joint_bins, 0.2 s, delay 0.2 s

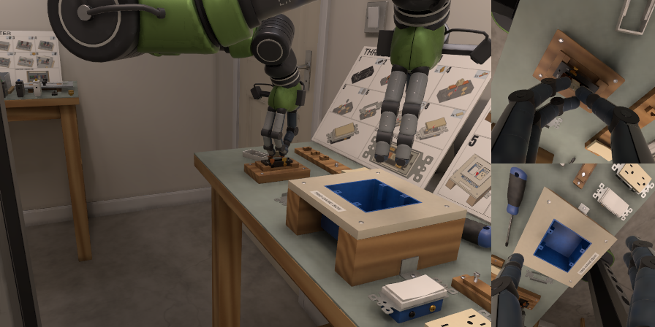R joints 29 0 110 37 -93 119, 461 -359 178, -1 0 -100, -77 -64 1, 126, tips 0 -75 146, 12 74 147, -12 74 147. L joints -36 7 83 -32 -78 -110, 463 -3 59, -10 -4 -99, 86 50 -10, 0, tips 0 11 145, 12 -11 147, -12 2 139. Torso joints 803. Base. Camera 80 -762 310, 35 88 -32, 93 -37 2

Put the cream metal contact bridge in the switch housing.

128 128 128 128 128 128 255 128 128 128 128 128 128 128 128 128 128 128 127 128 129 128 0 128 128 128 128 128 128 128 128 128 128 128 128 128
